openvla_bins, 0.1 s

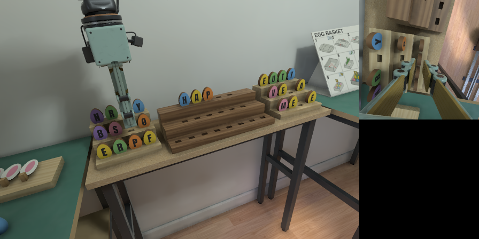R -151 -4 533, 11 89 45, 38 38 -85, 21. Base. Camera 1144, -11 -89 -44

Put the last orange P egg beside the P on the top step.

129 137 132 128 128 128 30 128 128 128
